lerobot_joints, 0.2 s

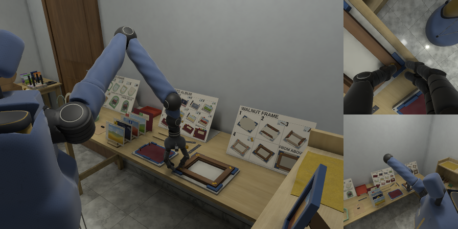R joints 120 21 109 136 48 0 37, 245 -666 55, -2 -2 -100, 16 99 -2, 20, tips 0 -22 176, 15 20 178, -15 20 178. Torso joints 641. Base. Camera -906 -435 874, 90 -17 -41, -20 -98 -4
{"j1.pos": 120.5, "j2.pos": 21.5, "j3.pos": 108.7, "j4.pos": 135.8, "j5.pos": 47.8, "j6.pos": -0.4, "j7.pos": 36.6, "grip.pos": 13, "thumb_x.pos": 0.0, "thumb_y.pos": -22.2, "thumb_z.pos": 176.3, "index_x.pos": 15.2, "index_y.pos": 20.4, "index_z.pos": 178.0, "middle_x.pos": -15.2, "middle_y.pos": 20.3, "middle_z.pos": 177.6, "t1.pos": 640.9, "forward.pos": 0.0, "left.pos": 0.0, "turn_left.pos": 0.0}

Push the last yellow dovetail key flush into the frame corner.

{"j1.pos": 120.2, "j2.pos": 21.8, "j3.pos": 109.0, "j4.pos": 135.5, "j5.pos": 47.8, "j6.pos": -0.6, "j7.pos": 36.6, "grip.pos": 13, "thumb_x.pos": 0.0, "thumb_y.pos": -22.0, "thumb_z.pos": 176.4, "index_x.pos": 15.2, "index_y.pos": 19.9, "index_z.pos": 178.2, "middle_x.pos": -15.2, "middle_y.pos": 20.4, "middle_z.pos": 177.5, "t1.pos": 640.9, "forward.pos": 0.0, "left.pos": 0.0, "turn_left.pos": 0.0}
